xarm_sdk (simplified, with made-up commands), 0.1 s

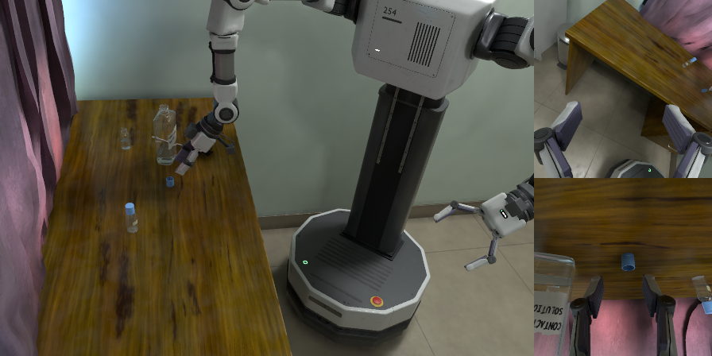R 556 -428 70, 41 -40 -82, 70 72 0, 49. L 601 319 259, 62 -56 -55, -38 -83 41, 96. Camera 1374 353 906, -68 -41 -61, -56 82 8
right.set_servo_cartesian([555.8, -428.2, 69.9, -180.0, 35.3, 135.7])
right.set_gripper_position(438)
left.set_servo_cartesian([600.9, 318.9, 258.8, 143.4, -46.4, 3.9])
left.set_gripper_position(850)

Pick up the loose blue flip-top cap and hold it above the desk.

right.set_servo_cartesian([558.7, -429.2, 66.3, -180.0, 35.3, 135.7])
left.set_servo_cartesian([601.1, 319.0, 258.6, 143.4, -46.4, 3.9])
